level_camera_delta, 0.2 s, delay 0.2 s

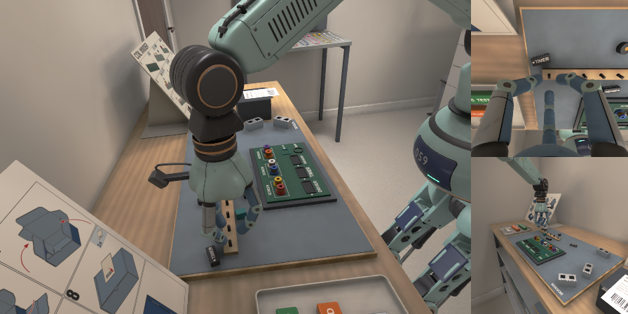R -46 353 351, 0 100 0, 43 0 90, 27, tips 0 -21 147, 18 10 146, -19 10 147. Base. Camera 417, -5 52 85, 100 9 0

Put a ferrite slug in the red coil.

R499520500500500500488t500507500i495497500m507496500 B500500500
